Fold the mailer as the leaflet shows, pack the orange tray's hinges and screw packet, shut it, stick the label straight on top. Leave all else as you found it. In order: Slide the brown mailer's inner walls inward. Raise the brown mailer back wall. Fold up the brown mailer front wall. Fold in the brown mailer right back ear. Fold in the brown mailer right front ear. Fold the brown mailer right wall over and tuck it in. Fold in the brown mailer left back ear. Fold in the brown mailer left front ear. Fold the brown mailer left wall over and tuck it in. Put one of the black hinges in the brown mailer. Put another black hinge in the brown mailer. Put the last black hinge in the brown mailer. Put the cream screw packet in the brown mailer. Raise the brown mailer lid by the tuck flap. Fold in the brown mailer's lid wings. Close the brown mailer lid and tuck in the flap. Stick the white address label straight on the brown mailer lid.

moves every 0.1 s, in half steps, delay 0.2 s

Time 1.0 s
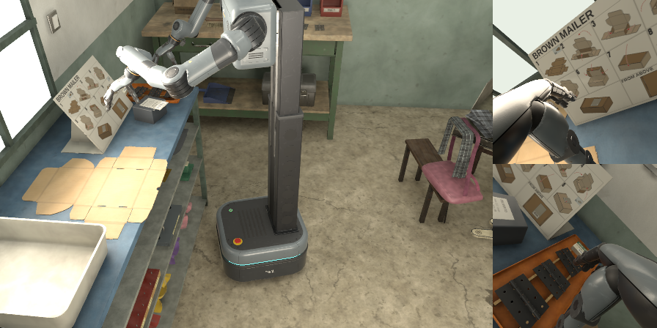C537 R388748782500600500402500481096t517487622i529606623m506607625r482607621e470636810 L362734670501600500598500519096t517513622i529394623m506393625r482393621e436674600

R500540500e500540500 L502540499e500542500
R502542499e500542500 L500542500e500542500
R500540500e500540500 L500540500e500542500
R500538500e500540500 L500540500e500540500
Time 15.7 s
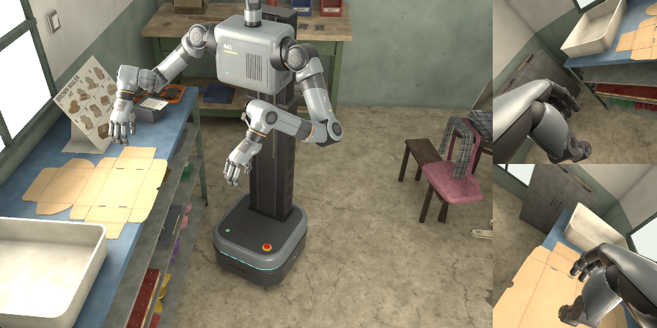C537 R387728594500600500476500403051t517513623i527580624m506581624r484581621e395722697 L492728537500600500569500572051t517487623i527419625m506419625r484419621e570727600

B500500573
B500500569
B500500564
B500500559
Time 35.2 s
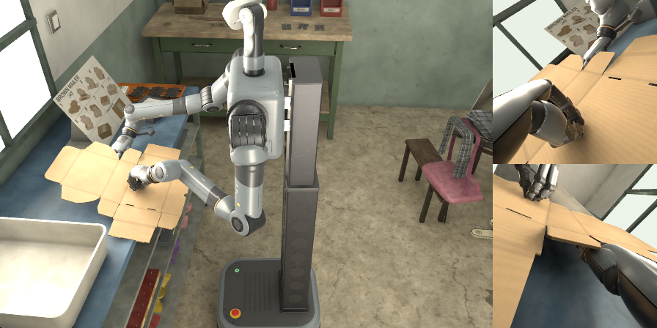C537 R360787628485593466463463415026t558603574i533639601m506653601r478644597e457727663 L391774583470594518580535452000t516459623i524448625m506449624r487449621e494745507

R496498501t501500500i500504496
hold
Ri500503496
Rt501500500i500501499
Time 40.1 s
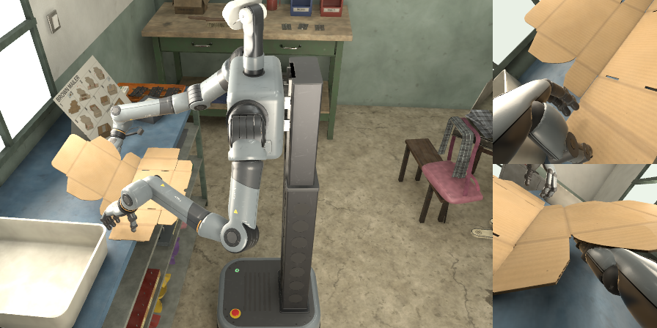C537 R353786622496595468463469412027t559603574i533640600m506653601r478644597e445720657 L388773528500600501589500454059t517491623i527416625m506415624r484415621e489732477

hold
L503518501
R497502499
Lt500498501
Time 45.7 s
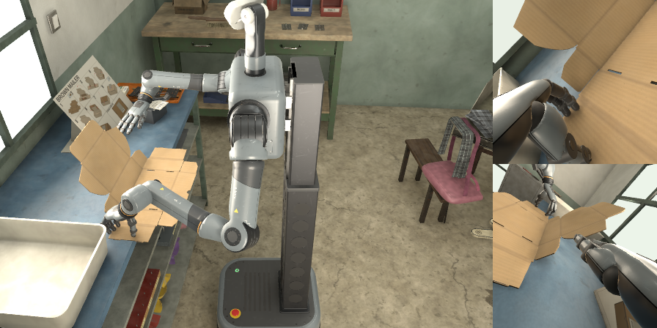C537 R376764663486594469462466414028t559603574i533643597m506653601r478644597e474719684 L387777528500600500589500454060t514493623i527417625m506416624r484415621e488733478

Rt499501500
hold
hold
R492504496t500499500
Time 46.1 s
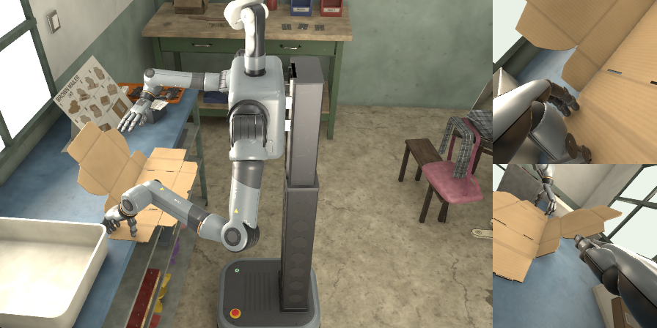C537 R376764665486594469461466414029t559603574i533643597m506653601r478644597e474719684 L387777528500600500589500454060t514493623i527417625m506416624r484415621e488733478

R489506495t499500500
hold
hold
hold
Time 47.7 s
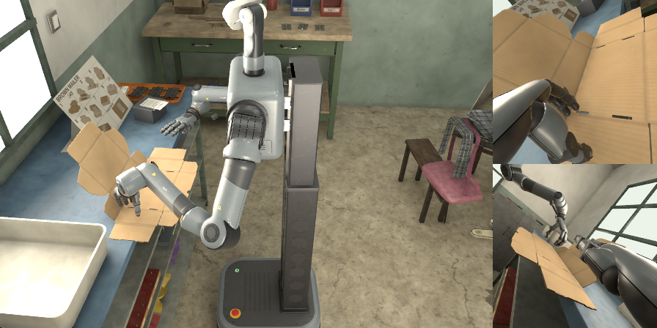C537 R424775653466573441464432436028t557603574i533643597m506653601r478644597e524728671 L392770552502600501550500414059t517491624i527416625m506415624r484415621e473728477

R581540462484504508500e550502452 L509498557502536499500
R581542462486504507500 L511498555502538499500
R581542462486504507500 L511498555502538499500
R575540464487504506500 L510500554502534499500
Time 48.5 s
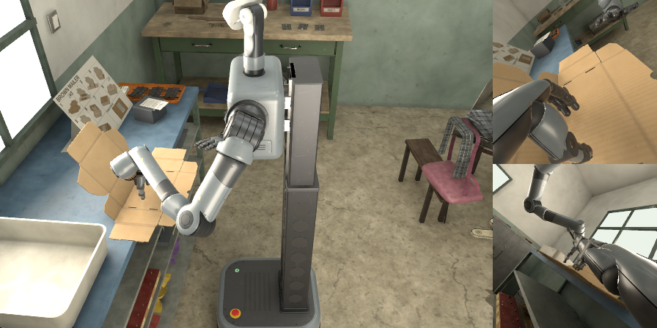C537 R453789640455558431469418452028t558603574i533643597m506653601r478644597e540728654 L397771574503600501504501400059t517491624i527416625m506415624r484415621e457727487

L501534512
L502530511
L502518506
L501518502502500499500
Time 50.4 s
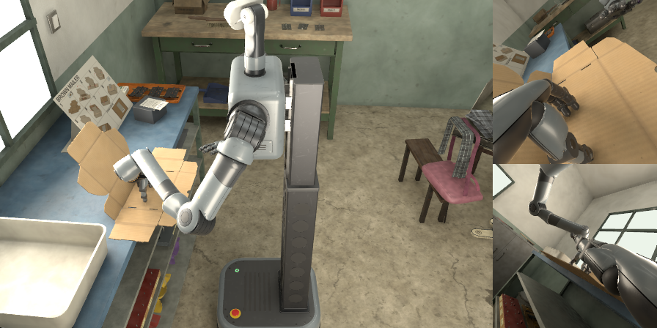C537 R458793635455556430470417453028t557603574i533643597m506653601r478644597e540729652 L397777577502600501504500400061t517494623i527416625m506416624r484415621e456729490

R498568443 Lt501487500
R478560440e461528485
R465542434499498498500e466520496 Lt501486500
R457522430e474514498 Lm500494502
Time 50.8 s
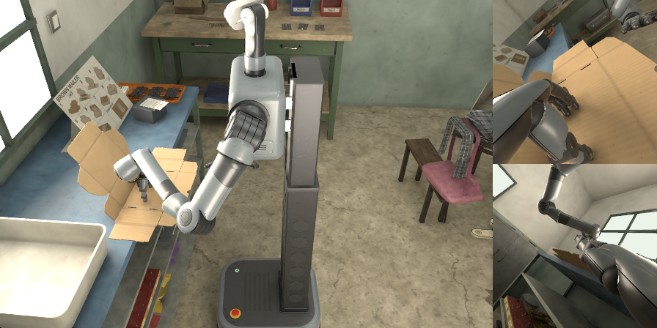C537 R461807622454553429472415455028t557603574i533643597m506653601r478644597e536734645 L397777577502600500504500400061t517494624i527415625m506416624r484415621e456729490

R451508427e483510500 Lt501485500
R448500424e484508498
R446496423e480510499 L501526502
R451490432500502500500e484506501 Lt501485499
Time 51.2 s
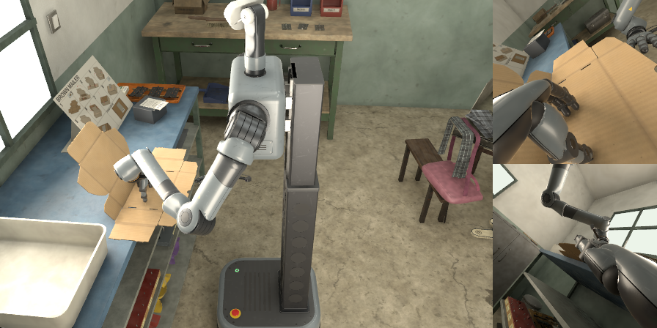C537 R452812605455553428472415455028t557603574i533643597m506653601r478644597e530737644 L397777577502600500504500400061t517493624i527415625m506416624r484415621e456729490

R460478445e496502498 Lt501484499
R478464467503500493500e522492497
R497448492508498483500e551474511
R508438509511496473500 Lt501485499
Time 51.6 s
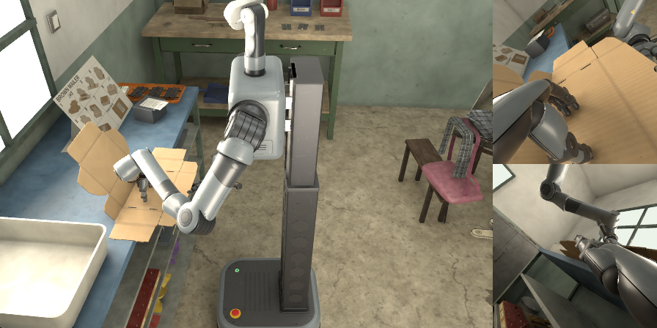C537 R443808591455554429471416455028t557603574i533643597m506653601r478644597e527739644 L397777577502600501504500400060t517492624i527415625m506415624r484415621e456729490

R509436513510496469500 Lt501485499
R505438511510496469500
R500440510511494471500 L503526501
R492442513513492472500m500504496r499505495 Lt501487500
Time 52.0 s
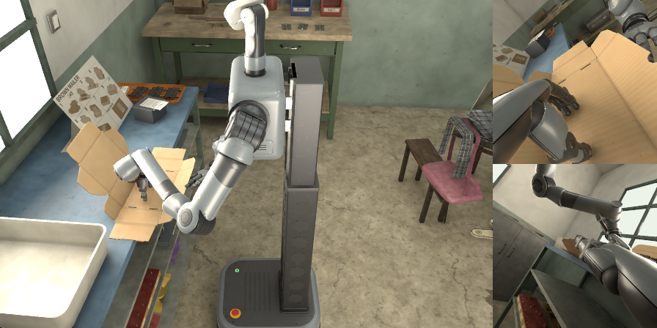C537 R446795593472570434453430446027t557603574i533643597m506650605r479639603e539729654 L397777577502600501504501400058t517490623i527415625m506415625r484415621e456729490

R482446517516490474500m500504495
R474448518519488475500m500503496r499508492 Lt500489500
R466452518520488477500m500502497r499509490e443478573 Lt500491500m500498501
R459458521520488479500m500502497r499510488e436488558
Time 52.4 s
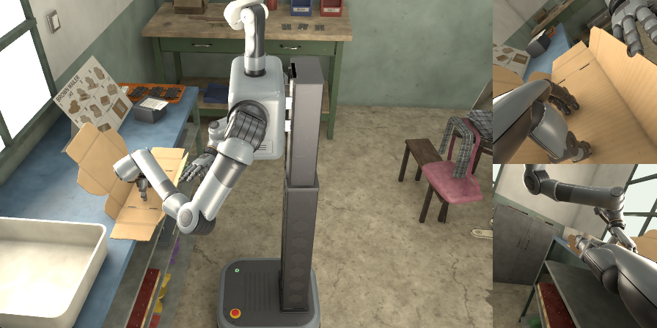C537 R446785596491580441444447436029t557603574i533643597m506653601r479636606e537723667 L397777577502600501504501400057t517487624i527415625m506413625r484415621e456729490

R454462521520488477500m500502498r499510488 L504528499t501493500m500499501
R447470521520488477500
R442478522520488477500r499510488 Lt501494500m500500501
R453488520516490482500m500501498r499509489 Lt501495500m500501501
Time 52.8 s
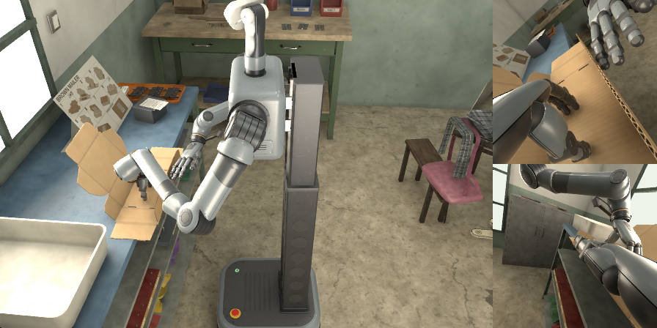C537 R440776600512588454443469424028t557603574i533643597m506653602r479640601e523720681 L397777577502600501504501400056t516487624i527415625m506412625r484415621e456729490

R472496512510496490500m500500499r499507491 Lt501496500m500501500
R499508503499504503500m500499501r499505493 Lt501496500m500501500
R527518494487512516500r500502497 Lt501496500m500501500
R544526487480514523500r500501499 Lt501497500m500502500
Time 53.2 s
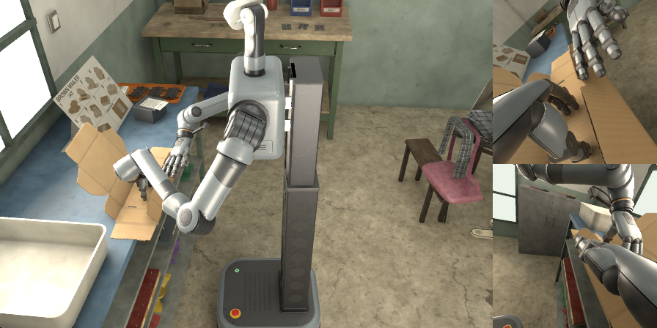C537 R435774602522590463446480418029t557603574i533643597m506654600r477650590e511721684 L397777577502600501504501400057t517488624i527415625m506413625r484415621e456729490

R549530484478514525500r500499501 Lt501497500
R549538484479514522500r500498503 Lt501498500
R549548484480514521500 Lm500502501
R544542490485508520500r500497504 Lt501498501m500502501
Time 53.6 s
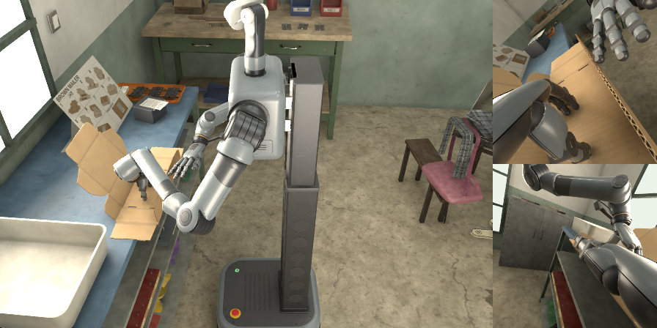C537 R444779599504586449444460428028t557603574i533643597m506653601r477650589e525719680 L397777577502600501504500400057t516489623i527415625m506414624r484415621e456729490

R532526505488502518500r501496506 Lm500502501
R518502526491494516500r501495506 Lt502498501
R505476547497488514500
R499462559501484512500 Lt502499500m500502500
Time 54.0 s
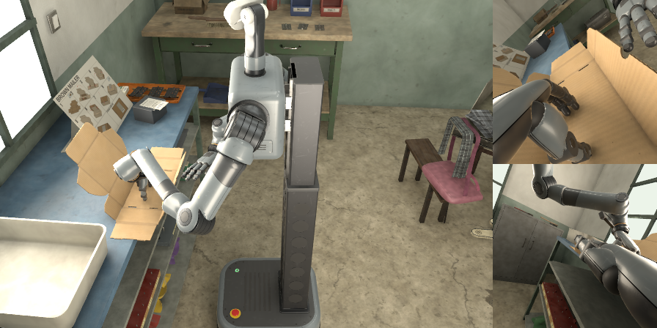C537 R453785599488579439450442435028t557603574i533643597m506653601r478646595e539718672 L397777577502600501504501400058t517489624i527415625m506415625r484415621e456729491

R495460561501482512500 Lt502499500
R495460561501480512500 Lt502499500
R495460561502480511500
R495460561502482511500 Lt502500501
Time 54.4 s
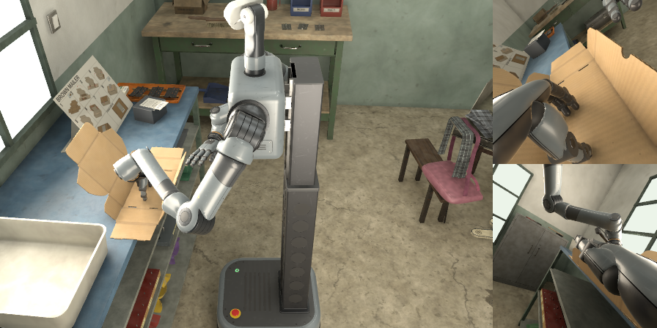C537 R453776612488578438465438430028t557603574i533643597m506653601r478644597e540713676 L397777578502600501504501400058t517490623i527415625m506415624r484415621e456729491

R497460560501482512500
R497460560501482512500
R495460561501482512500
R495470547500486507500
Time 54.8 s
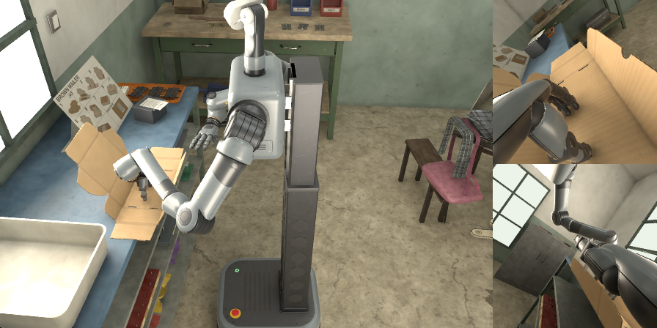C537 R453768624488577437479436426028t557603574i533643597m506653601r478644597e539710679 L397777578502600500504500400058t517490624i527415625m506415625r484415621e456729491

R495486521
Lt502501500
hold
hold
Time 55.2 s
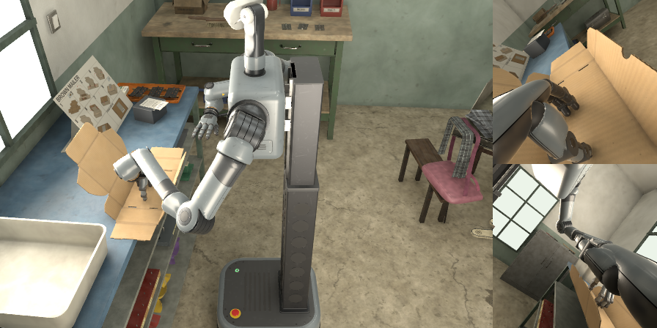C537 R453762632489576437487436425028t557603574i533643597m506653601r478644597e538708681 L397777578502600500504500400058t517490624i527415625m506416624r484415621e456729491

hold
Rt501500500
Rt511492504i499495505m500497502r500500501 Lt502501501
Rt523467520i499488512m500488510r501495506 Lm500501501
Rt514438539i497473522m500474518r502485513
Rt480415545i497474519m500468517r502477517
Rt446417531m500467513r503470518 Lt502502500
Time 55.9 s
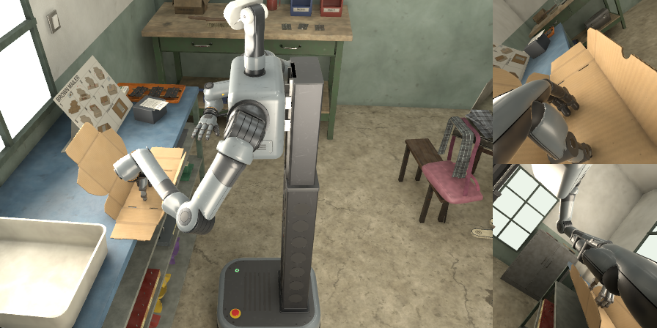C537 R453762632489577437487436424032t569594579i533638602m506649605r478643598e538708681 L397777578502600500504500400058t517490624i527415625m506416625r484415621e456729491

Rt445443512i499487506
Rt468469499r501486506
Rt487486497 Lm500500501
Rt493494498i500498501m500499500
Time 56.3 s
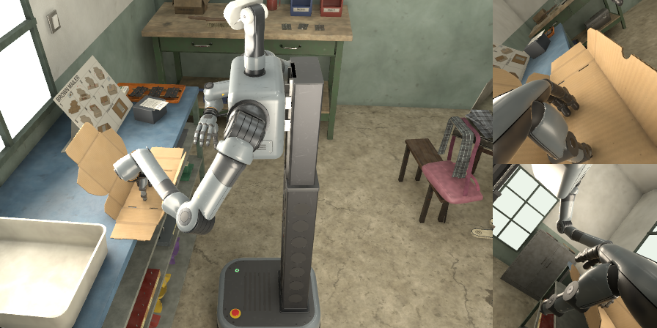C537 R453762632489577437487436424096t527496624i529609622m506609624r482610620e538708681 L397777578502600501504501400058t517491624i527415625m506416625r484415621e456729491

hold
R496500501t497502501i499493502m500497500r500498500 Lm500499500
R475502505t499508502i499487502m500492500r501492500e481504511
R451502509500502500500t500513502i499485501m500488500r501488500 Lt502502501
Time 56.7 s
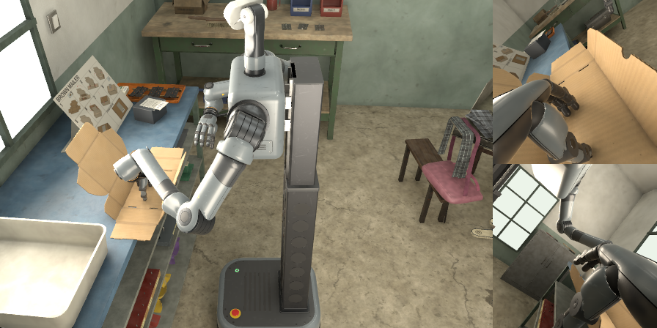C537 R453762632489577437487436424096t518487622i529607623m506607625r482607621e538708681 L397777578502600501504501400058t517491623i527415625m506416625r484415621e456729491

R440502512t500512501i499489500m500488500r501488500
R439504513500502500500t500512500i499490500m500488500r501488500 Lt502503501
R439504513502504499500t500510500i499489500m500488500r501488500
R439502513t500511500i499489500m500488500r501488500
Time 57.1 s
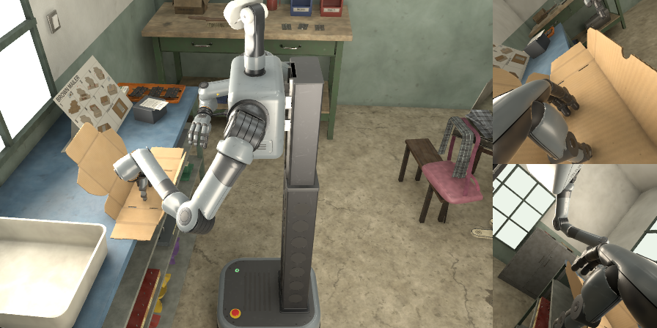C537 R444762634489576437487436425078t517499624i528590625m506596625r483595621e531711684 L397777578502600500504500400058t517490624i527415625m506416624r484415621e456728491

R439502513501504502500t500511500i499490500m500488500r501488500e453516510
R440504512t500510500i499488500m500488500r501488500 Lt502504500m500499501
R440502512500502500500t500509500i499487500m500488500r501488500
R439502513500504500500t500509500i499486500m500488500r501488500
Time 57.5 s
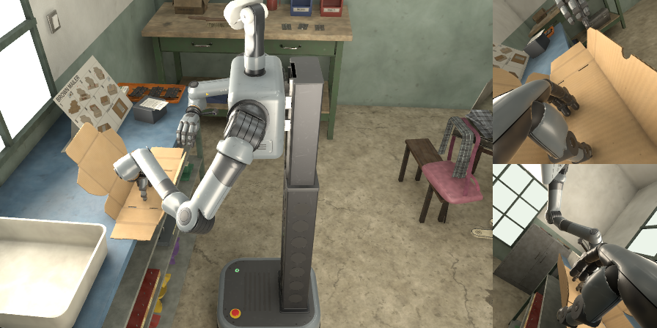C537 R430763638487577437485436425048t517513624i526576625m506579625r485579621e518716686 L397777578502600500504500400058t517490624i527415625m506416624r484415621e456729491

R439504513t500510500i499493500m500488500r501488500
R440504512502504499500t500511500i500495500m500494500r500495500
R440502512t500510500m500494500r500495500 Lm500498501
R439502513500504500500t500505498i500495498m500498499e448506502
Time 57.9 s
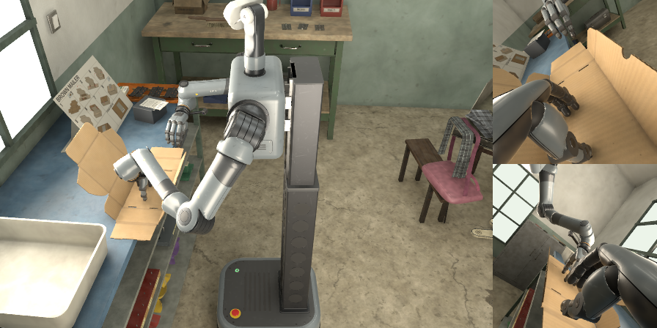C537 R418763640486576437484435425025t517523624i525563625m506566625r486565621e509719686 L397777578502600500504500400058t517491624i527415625m506416625r484415621e456729491

R439502513t500502500i500499500m500498500
R441502513t500502500m500499500 Lt503504500
R440504512502504499500i500501500
R439504513 Lm500497500
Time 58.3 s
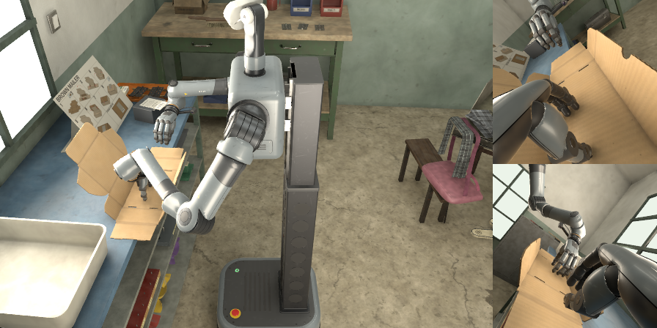C537 R404764643485576437482435426012t517531623i525559625m506561625r486561621e495722685 L397777578502600501504500400058t517491624i527415625m506416625r484415621e456729491

R440504512501504502500
R441506509501504502500
R440510504502506499500
R442514500502510499500 Lt502505500
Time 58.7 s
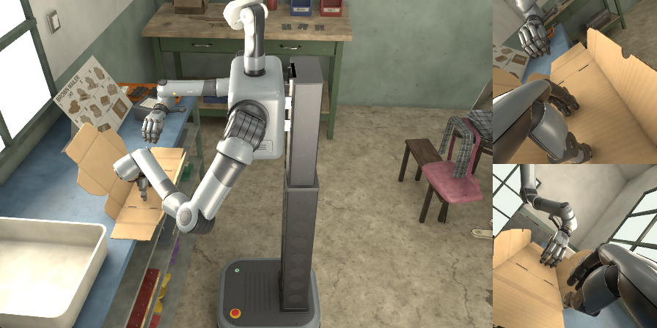C537 R393764646484577438480436426010t517533624i525560624m506560625r486560621e486723684 L397777578502600501504500400058t517491623i527415625m506416624r484415621e456729491

R445520497503514501500 Lm500497501
R444524492504514499500e469500487
R446524488504514499500
R449524486504516499500
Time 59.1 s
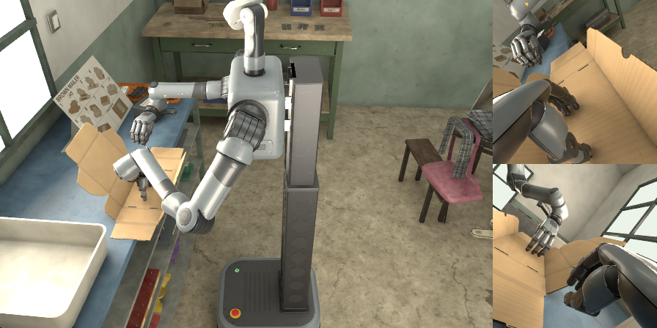C537 R380767647480577440475436427010t517533624i525560624m506560625r486560621e476724680 L397777578502600500503500400059t517491623i527415625m506416624r484415621e456729491

R457520476502512499500 Lt503505501
R468516466498508501500
R479510454
R486508447497502502500
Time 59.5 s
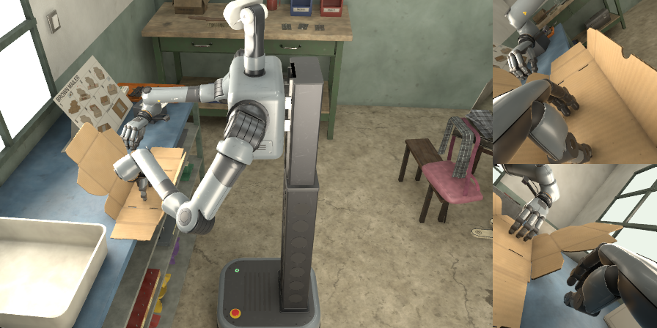C537 R369772642474578443467438429010t517533624i525560624m506560625r486560621e468725675 L397777578502600501504500400059t517491623i527415625m506416624r484415621e456729491

R491504465
R495502486 Lt503506501m500497502
hold
hold
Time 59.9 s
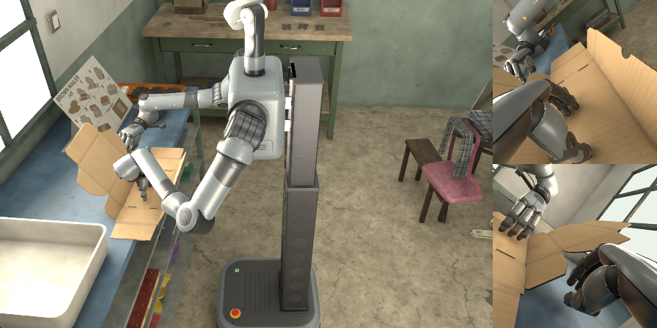C537 R366773634472577442467436431010t517533624i525560624m506560625r486560621e468727672 L397777578502600500503500400058t517490624i527415625m506415624r484415621e456729491

Lm500496501
hold
R509502499500496500500
R534502496500490500500
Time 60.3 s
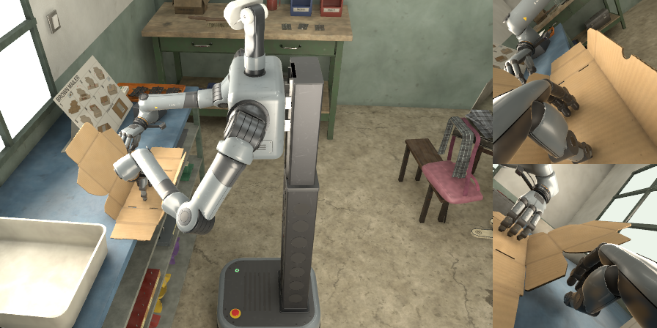C537 R367773634472577442467436431010t517533624i525560624m506560625r486560621e468727672 L397777578502600501503501400058t517491624i527415625m506416625r484415621e456729491

R554502495500486500500 Lt502507499m500495500
R560500493497484499500e537500519
R561500490494482502500e532498515
R558496485489480502500 L504528492
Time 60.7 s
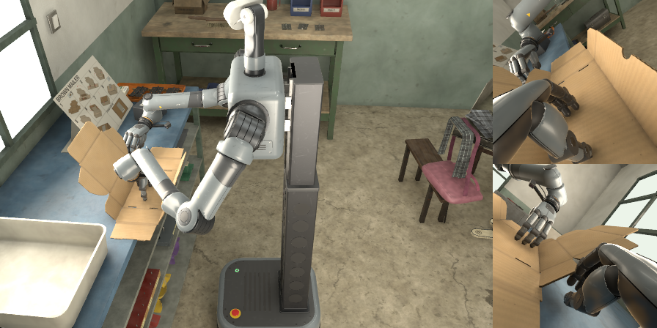C537 R375773633476576440473436429010t517533624i525560624m506560625r486560621e473728674 L397777578502600500503500400058t517491624i527415625m506416625r484415621e456729491

R553494479488480501500i500500501 Lm500495501
R546490469489480502500i500501501
R538490457491484501500
R527492448493488500500
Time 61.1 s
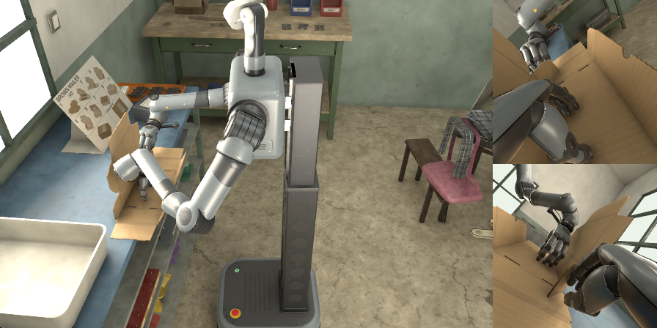C537 R390771628485571431486430430010t517533624i525559625m506560625r486560621e480729676 L397777578502600501503500400059t517491623i527415625m506416624r484415621e456729491

R512498443i500502500
R501504441502498499500
R493512444506506498500
R485520450511514498500i500499500
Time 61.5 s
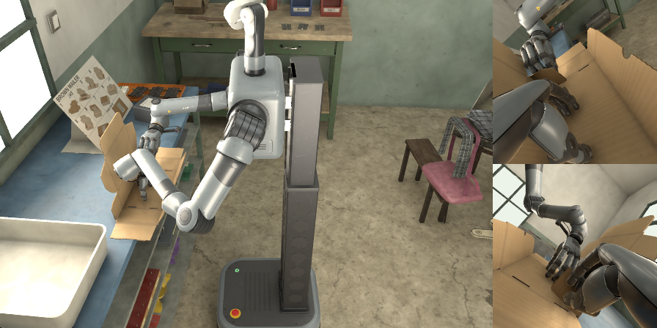C537 R394770616489569429490428432010t517533624i525561625m506560625r486559621e482731673 L397777578502600501504500400059t517491623i527415625m506416624r484415621e456729491

R483520464509514499500i500499500r500502500e506504498
R489510481e501500502 Lm500494502
R505496511502498499500r500502500 Lt502506501
R531476546499488498500r500502501
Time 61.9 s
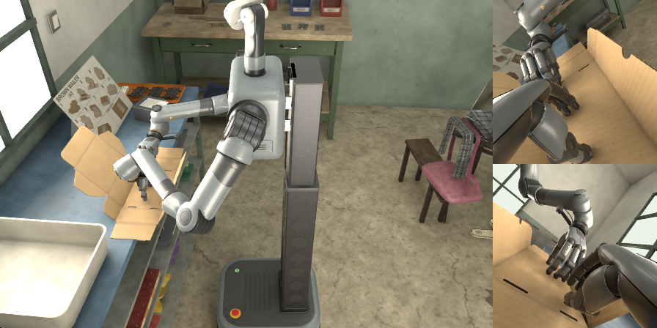C537 R392773609484573433483432429010t517533624i525560625m506560625r486560621e483732672 L397777578502600501504501400059t517491623i527415625m506415624r484415621e456729491

R547468572500484500500 Lm500494501
R547478587502488499500
R540488591503492498500r500499500
R536496592506496498500
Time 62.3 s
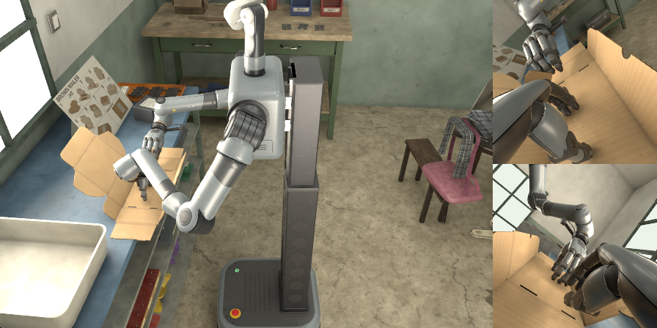C537 R400768620489573433489432427010t517533624i525560625m506560625r486562621e487729677 L397777578502600501504501400059t517491624i527415625m506415625r484415621e456729491

R544500579508498497500e540468534 Lm500496501
R564504556506500498500
R583504530
R595506515
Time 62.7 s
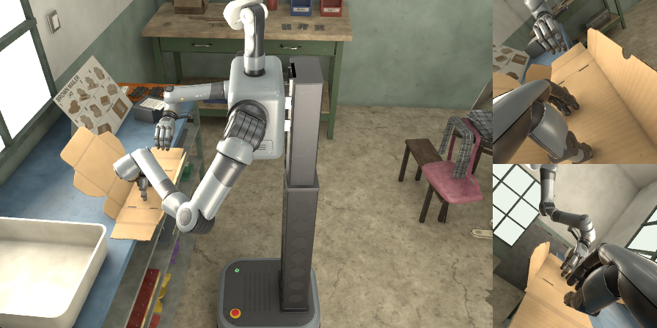C537 R410767638491577436490436424010t517533624i525560625m506560625r486561621e495723684 L397777578502600501504500400059t517491624i527415625m506414625r484415621e456729491

R599508503
R599512489e583472497 Lt502507499m500496500
R587514472499498498500e570474493
R563514455e553484488 Lm500497500
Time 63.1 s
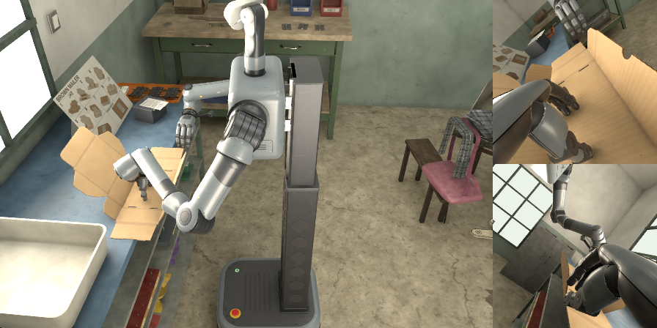C537 R435769641491577437490436424010t517533624i525560625m506560625r486561621e519716686 L397777578502600501504501400060t517491624i527415625m506415625r484415621e456729491

R530514444
R488510443 Lt502506500
R455504458
R437500482 Lm500498501
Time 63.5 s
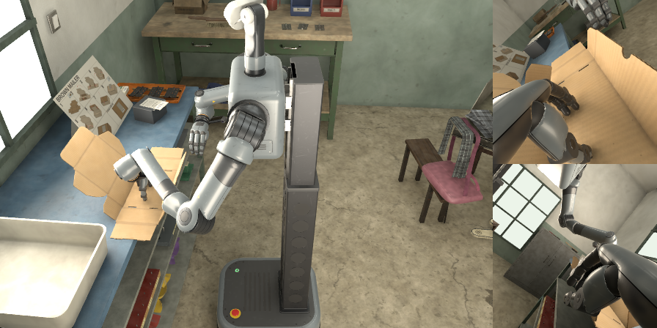C537 R444772631492577436490436424010t517533624i525560625m506560625r486561621e526715684 L397777578502600501504501400060t517492623i527415625m506414624r484415621e456729491

R433498497 Lt502506501
R431496498
R432496493
R434494484e445514501 Lt503505501m500498501
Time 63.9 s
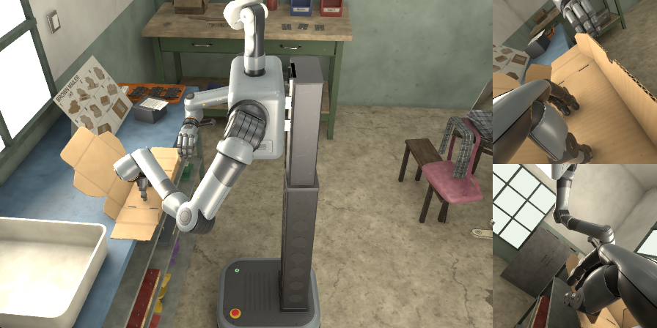C537 R429771627492577436490436424010t517533624i525560625m506560625r486560621e514721683 L397777578502600501504501400060t517492623i527415625m506415624r484415621e456729491

R439494471
R449496460
R464500450r500501500
R479504444 Lm500499501
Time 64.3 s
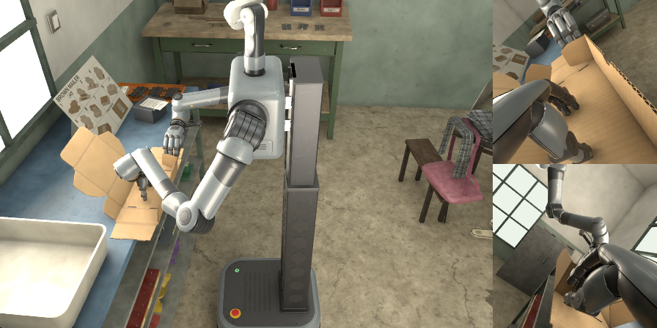C537 R418770623492577436490436424010t517533624i525560625m506560625r486560621e505724683 L397777578502600500504500400060t517491624i527415625m506415625r484415621e456729491

R493508444497498502500m500501500 Lt502505500
R510516450491496501500
R513516462491494501500i500502500
R507510481i500503500
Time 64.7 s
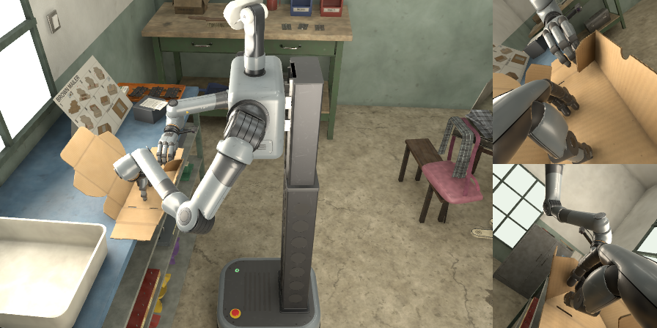C537 R415772610493574434492433426010t517533624i525558624m506560625r486561621e500729678 L397777578502600500503500400060t517491624i527415625m506415625r484415621e456729491

R497498509502500499500
R489484541506504498500 Lt502505499
R488476561509506499500e507472532
R494480569511504498500i500500501
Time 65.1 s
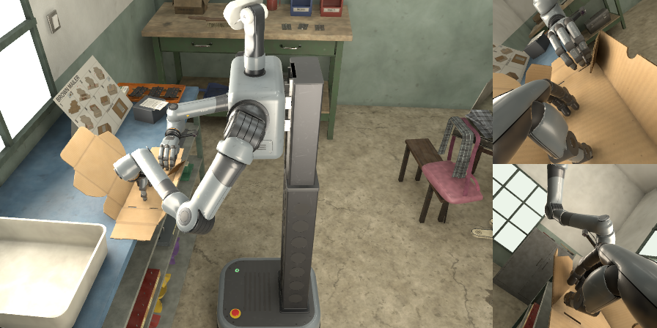C537 R416771612493575434492433426011t517533624i525561624m506560625r486561621e500728679 L397777578502600501503501400060t517492624i527415625m506415625r484415621e456729491

R504486570511502498500i500499500 Lt502504500
R514490570511502498500
R515494555509500499500
R508498526504500499500 Lt502503501
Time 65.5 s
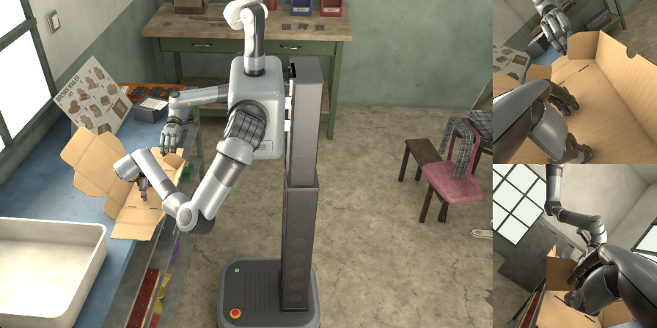C537 R417767628492580440489440421011t517533624i525560625m506560625r486561621e504722685 L397777578502600501503501400060t517492623i527415625m506415625r484415621e456729491

R499502506502500499500
hold
hold
R496500498
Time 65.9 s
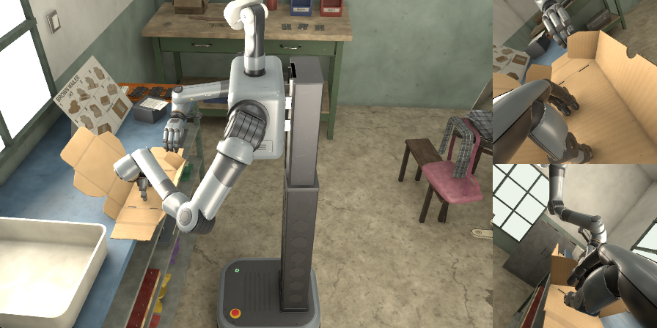C537 R418767632492581442490441420010t517533624i525560624m506560625r486561621e505720686 L397777578502600501504501400060t517492623i527415625m506415625r484415621e456729491

R502502499t500498500i500502500m500502500r500502500 Lm500500501
R534512508497504499500t500492500i501508500m500508500r499507500
R571524519493510500500t500487500i501513500m500513500r499512500e578484493
R588534523491514501500t500483500i502517500m500517500r499516500e592484486 Lt502503501
R581542520489514502500r499511500e581492477 L504528492m500501500
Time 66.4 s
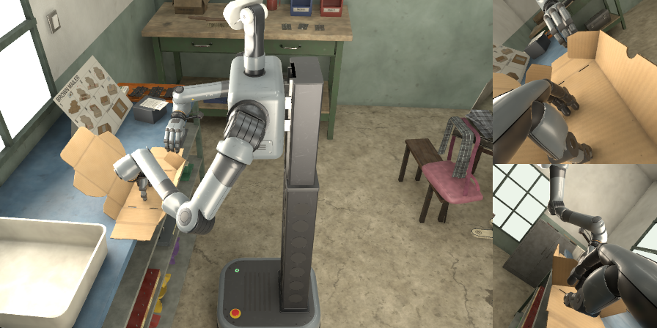C537 R421768633492581441489441420015t517531624i525563624m506563624r486563621e508720686 L397777578502600501503501400060t517492623i527415625m506415625r484415621e456729491

R554562512487508502500r499507500 L503528491
R524582503482502502500
R505596497481500503500
R497602495481500503500 Lt502503500
